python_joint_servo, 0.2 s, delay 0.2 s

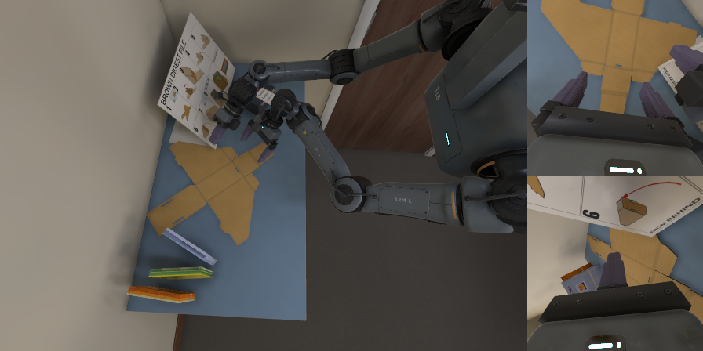R joints 40 8 -16 54 -48 -30 -76, 715 -76 925, 52 56 -64, -41 -49 -77, 0. L joints 46 -8 -73 64 45 -100 -122, 568 -41 942, 44 36 -83, 64 -77 0, 94. Torso joints 492. Base. Camera 529 421 1828, 0 -38 -93, -100 -5 2
right.servo_j([0.699, 0.141, -0.276, 0.939, -0.846, -0.520, -1.332])
right.gripper.move(0.000)
left.servo_j([0.795, -0.144, -1.267, 1.120, 0.785, -1.753, -2.126])
left.gripper.move(0.094)
torso.move(0.492)
base.move(0.000, 0.000, 0.000)

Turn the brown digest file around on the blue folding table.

right.servo_j([0.698, 0.141, -0.272, 0.946, -0.849, -0.525, -1.328])
left.servo_j([0.800, -0.141, -1.270, 1.127, 0.787, -1.762, -2.127])
torso.move(0.450)
